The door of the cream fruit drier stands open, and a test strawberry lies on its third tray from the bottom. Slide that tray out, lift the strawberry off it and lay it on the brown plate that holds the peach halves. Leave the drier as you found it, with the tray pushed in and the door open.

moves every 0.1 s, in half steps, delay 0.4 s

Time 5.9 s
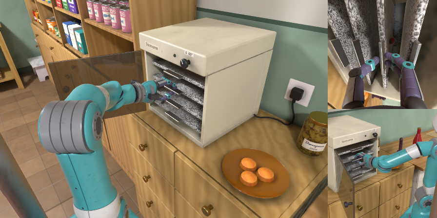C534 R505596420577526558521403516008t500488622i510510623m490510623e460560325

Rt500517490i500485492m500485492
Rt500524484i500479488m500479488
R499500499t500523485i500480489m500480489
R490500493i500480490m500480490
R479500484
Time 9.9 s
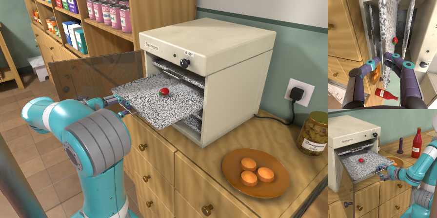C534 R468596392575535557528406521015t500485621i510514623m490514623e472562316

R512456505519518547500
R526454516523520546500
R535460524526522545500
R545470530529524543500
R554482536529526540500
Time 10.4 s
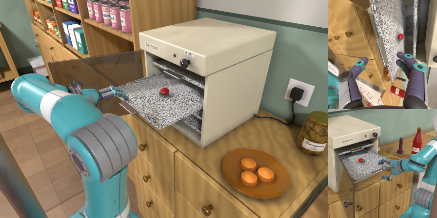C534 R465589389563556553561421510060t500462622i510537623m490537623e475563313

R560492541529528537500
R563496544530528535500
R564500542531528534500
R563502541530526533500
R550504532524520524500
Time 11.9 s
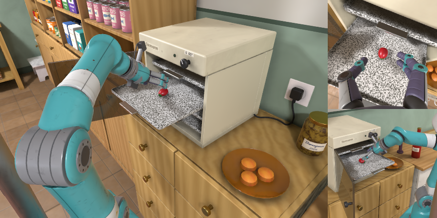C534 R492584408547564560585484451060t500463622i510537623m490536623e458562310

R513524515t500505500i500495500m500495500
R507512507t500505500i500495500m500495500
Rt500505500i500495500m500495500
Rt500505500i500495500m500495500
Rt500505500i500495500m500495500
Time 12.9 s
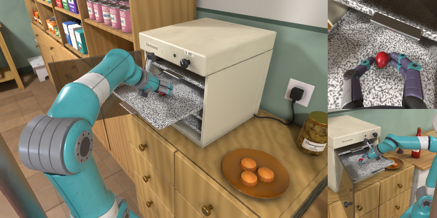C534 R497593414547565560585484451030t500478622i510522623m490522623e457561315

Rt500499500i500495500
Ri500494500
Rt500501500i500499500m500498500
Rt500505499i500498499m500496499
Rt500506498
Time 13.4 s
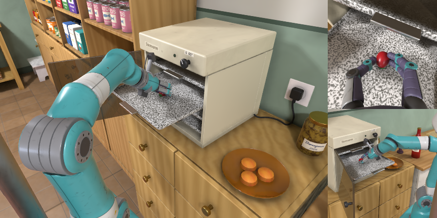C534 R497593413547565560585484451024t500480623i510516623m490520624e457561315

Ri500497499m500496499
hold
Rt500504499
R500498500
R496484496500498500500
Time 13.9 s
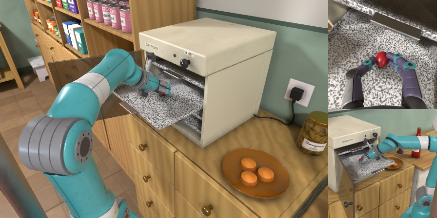C534 R497593414547565560585484451022t500481622i510515623m490519624e457561315

R491470486501500501500
R495458461501506501500
R507456436503516503500
R524462417502524504500
R540474412500530506500
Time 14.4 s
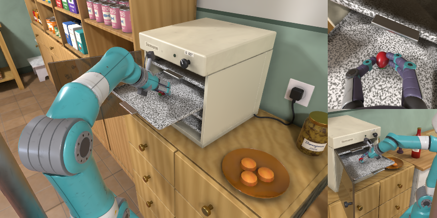C534 R496590412547564561586484451022t500481622i510514623m490519624e457562314

R551486408500534506500i500497499m500495499
R557494411502536504500t500505499i500496499
R565506416499538504500
R571518424497538503500
R575536436496534502500
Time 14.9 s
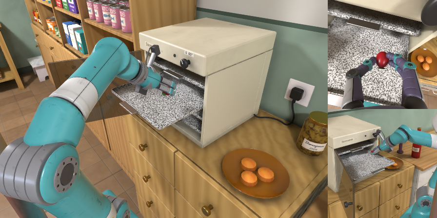C534 R503582392556565551574489434021t500481622i510514623m490519624e452565303

R574552443494532500500
R573566450494528500500
R569574457494522500500
R566580463496520499500
R565584467496518499500
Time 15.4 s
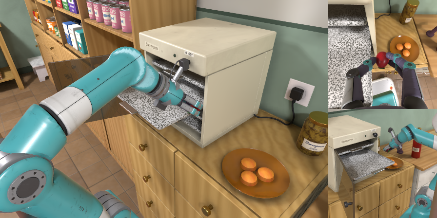C534 R521588373567568531551489415021t500481622i510514623m490518624e442566307

R559584470496514502500
R552578472496512502500
R541562478
R528544485500504500500
R514522491500504500500i500497499
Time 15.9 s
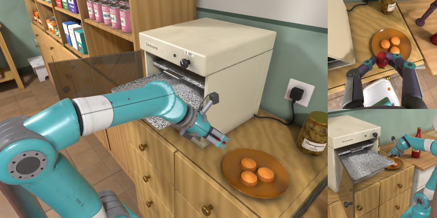C534 R538609363570569517536486408021t500481622i510514623m490518624e444563317

Rt500504499i500498499m500496499
hold
R500500500
R501502501
R503506506500504503500
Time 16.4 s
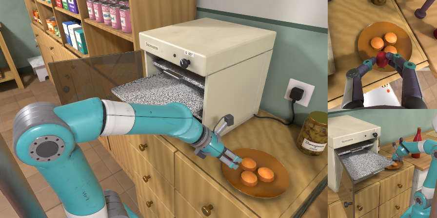C534 R545618360571569513532485406021t500481622i510514623m490518624e449561322

R508514510500508506500
R512528516499514507500
R515538522498518509500
R514538518499514507500
R510530512499508504500
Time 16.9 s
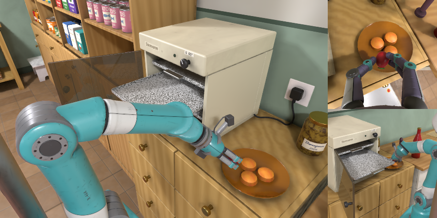C534 R545620361570571511529486406021t500481622i510514623m490518624e451561323

R505524507500504503500
R502520504
hold
R500504500
hold
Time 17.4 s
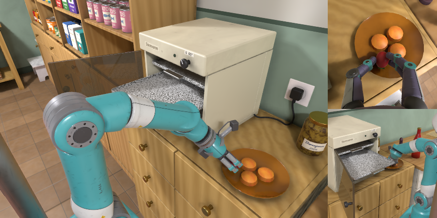C534 R548628365567574503520486403021t500481622i510514623m490518624e461560328

Rt500504499i500497499
R500500500t500505499i500496499m500495498
hold
hold
hold
R501502499500498500500t500504499i500497499
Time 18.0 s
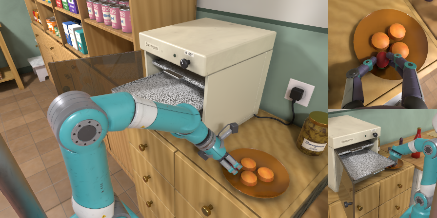C534 R548630365567574503520486403021t500481622i510514623m490519624e461560329

R501502499500496500500t500502500i500499500m500498500
R501502499499494499500t500499500i500501500m500501500
R499500499t500498500i500502500m500502500
R490486499499496501500t500496500i500503500m500503500
R482466499t500495500i500504500m500504500
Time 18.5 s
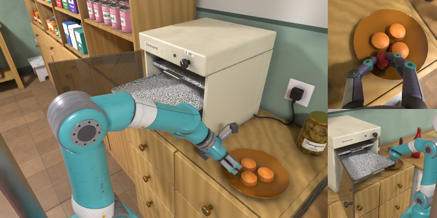C534 R548630365567574504521487403021t500481622i510514623m490519623e461560328

R463444493497500503500t500491500i500512500m500509500
R444430487493502505500t500493500m500506500
R428426481490504508500
R421428474486504512500
R416434470485504513500
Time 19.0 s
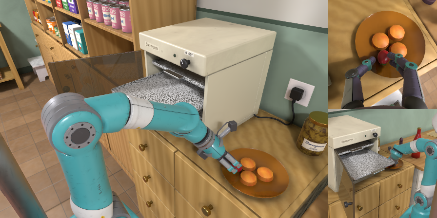C534 R545625364566575506524486404029t500477623i510518624m490523624e456560325

R412438469484504515500
R412440469484504515500
R411444473485502516500
R408452479487500515500
R407462489488498513500
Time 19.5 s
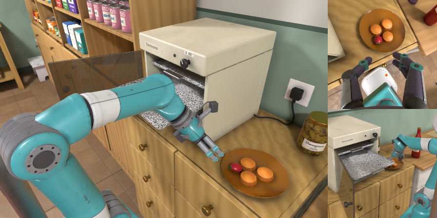C534 R526607358560580496523478405042t500471623i510528623m490528624e445563312

R405474503492494512500
R403484520498490509500
R408494538507484501500
R415500552515480495500
R422504559521478492500
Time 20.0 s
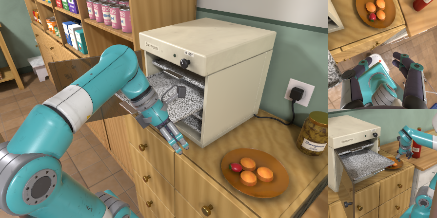C534 R501595352551585487527470409043t500471623i510528623m490528624e451566300

R431508561525476490500
R438510562528476487500
R445510563529476486500
R448510563529478486500
R452508562529478486500
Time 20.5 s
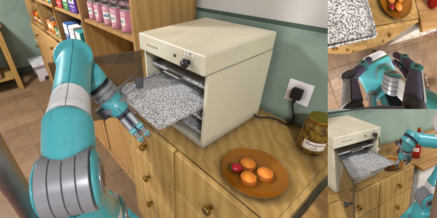C534 R479594364554584505541478412043t500471623i510528623m490528624e470565303

R456510560529478486500
R462510557528478487500
R471506547521482489500
R482504532515488492500
R491504516508494497500
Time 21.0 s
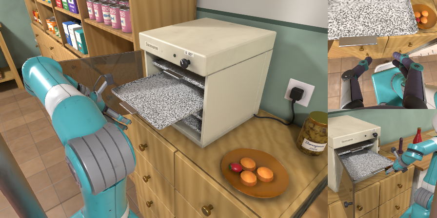C534 R465596380560571536557493418043t500471623i510528623m490528624e475563312

R497502506
hold
hold
R509498505501500499500
R519496512
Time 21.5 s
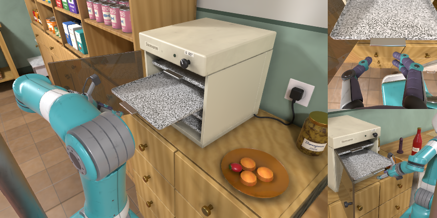C534 R460597390560561552566500424043t500471623i510528623m490528624e474563315

R529498521501498499500
R540500528503498497500
R551500539503500497500
R563500547503500497500
R568500551504500496500
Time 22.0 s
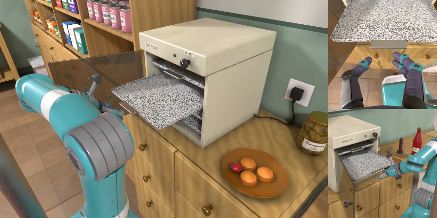C534 R462597391560560552566500425043t500471623i510528623m490528624e473563313

R569500552
R569500552504500496500i500501500
R568500551
R563500547503498497500
R556500543503498497500
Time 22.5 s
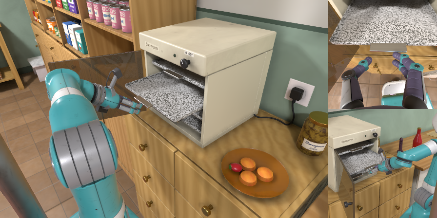C534 R477597402562557554566500424042t500471623i510527623m490528624e466562312

R543500533504500496500
R532500524
R522500517
R516500512
R512500508i500501501
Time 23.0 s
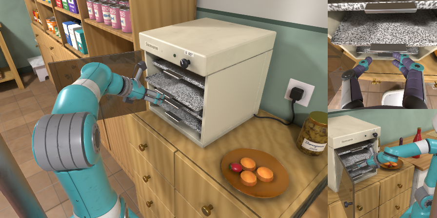C534 R493597415563554555566500425043t500471623i510528623m490528624e460561319

hold
R504500504
R504500504
R504500504
R504500501i500501500
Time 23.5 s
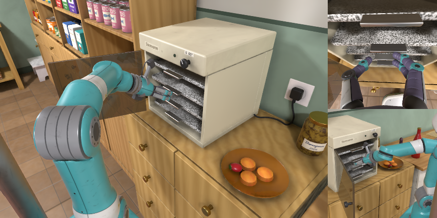C534 R498597418564553555566500424043t500471623i510528623m490528624e460560321

R504500501
hold
hold
R488494492499498501500t500496500i500506501m500504500
R471488479497498503500t500488499i500516500m500512499
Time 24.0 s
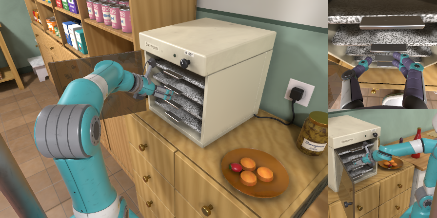C534 R498597419564553555565500424042t500471623i510527623m490528624e460560322

R449478461495498506500t500480500i500521500m500520500
R438474452495500509500t500475500i500524500m500525500
R447476457495500509500t500478500i500520500m500522500
R460484469495500506500t500486500i500512500
R477492484i500508499m500509499
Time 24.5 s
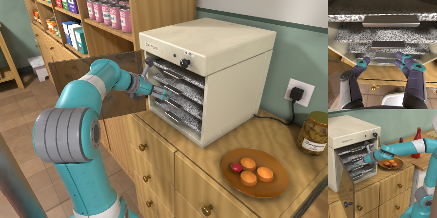C534 R493594415562555555566500425064t500461622i510540624m490538624e460561317

Rt500496499
hold
hold
Rt500499500
hold
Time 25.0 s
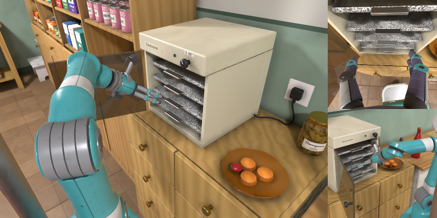C534 R484591408560559553566500425106t500438623i510562623m490562623e463562313

hold
hold
hold
hold
hold
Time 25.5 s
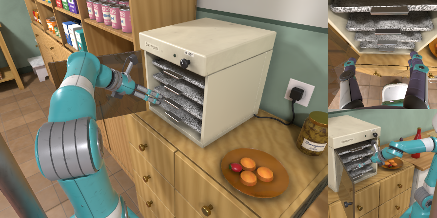C534 R484591408560560553566500425106t500436622i510563623m490563623e463562313

hold
hold
hold
hold
hold
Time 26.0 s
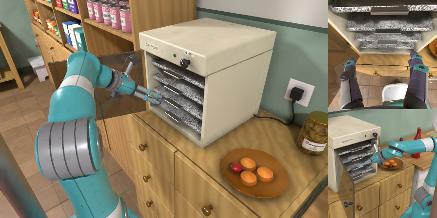C534 R484591408560560553566500425106t500436622i510563623m490563623e463562313

done
